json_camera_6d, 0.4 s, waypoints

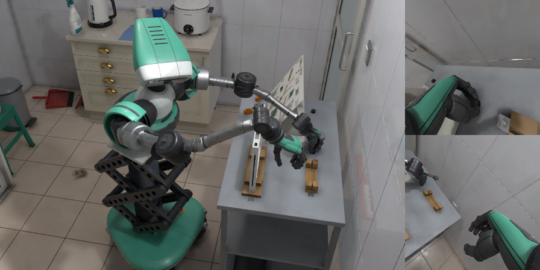R 277 89 1399, 1 79 62, 99 -11 13, 30, tips 15 25 125, 21 69 125, 4 69 126, -13 70 121, -27 72 109. L 508 68 1940, 1 79 61, -79 38 -48, 16, tips 15 -31 124, 24 -61 125, 7 -63 125, -10 -41 57, -21 -40 52. Base. Camera 2049, -1 -79 -61
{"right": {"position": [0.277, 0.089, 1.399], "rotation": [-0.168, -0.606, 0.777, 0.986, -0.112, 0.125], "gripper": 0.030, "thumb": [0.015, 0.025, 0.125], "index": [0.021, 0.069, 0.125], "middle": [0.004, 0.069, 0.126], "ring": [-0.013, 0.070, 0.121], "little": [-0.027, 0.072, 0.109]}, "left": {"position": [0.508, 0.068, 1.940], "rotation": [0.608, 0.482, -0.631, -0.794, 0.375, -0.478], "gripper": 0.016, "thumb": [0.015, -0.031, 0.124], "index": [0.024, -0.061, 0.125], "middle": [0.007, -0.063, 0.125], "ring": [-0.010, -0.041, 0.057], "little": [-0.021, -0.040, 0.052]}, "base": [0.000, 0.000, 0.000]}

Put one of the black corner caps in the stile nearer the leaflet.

{"right": {"position": [0.277, 0.089, 1.399], "rotation": [-0.168, -0.607, 0.777, 0.986, -0.112, 0.125], "gripper": 0.030, "thumb": [0.015, 0.025, 0.125], "index": [0.021, 0.069, 0.126], "middle": [0.004, 0.069, 0.126], "ring": [-0.013, 0.069, 0.121], "little": [-0.027, 0.072, 0.109]}, "left": {"position": [0.500, 0.023, 1.891], "rotation": [0.502, 0.533, -0.681, -0.865, 0.312, -0.393], "gripper": 0.002, "thumb": [0.016, -0.039, 0.122], "index": [0.023, -0.056, 0.124], "middle": [0.006, -0.059, 0.124], "ring": [-0.011, -0.042, 0.056], "little": [-0.021, -0.041, 0.052]}, "base": [0.000, 0.000, 0.000]}
